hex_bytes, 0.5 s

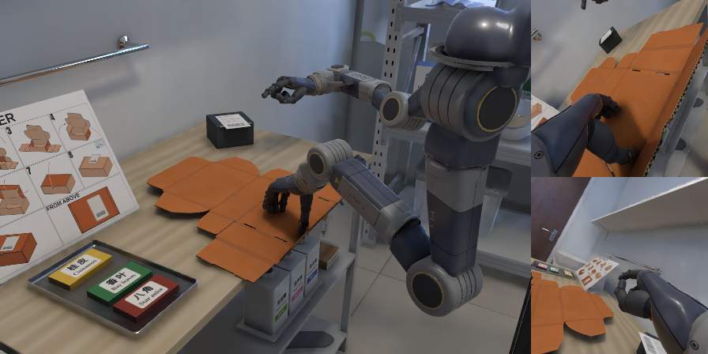R 40 452 1375, -56 67 -50, -64 -72 -25, 0, tips 33 78 94, 29 110 121, 5 40 64, -10 38 59, -22 37 55. L 70 594 1035, -9 99 5, 49 9 -87, 74, tips 15 -2 124, 21 -91 125, 4 -92 125, -12 -92 122, -28 -93 108. Base. Camera 1372, 1 43 90, 100 -2 0

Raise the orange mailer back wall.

8007FB7FB800800800FFF8008008008008008008008008008008008008008008008298417BFBCD5E180A3BA8037EF809800800800800800800800800800800800800800800800
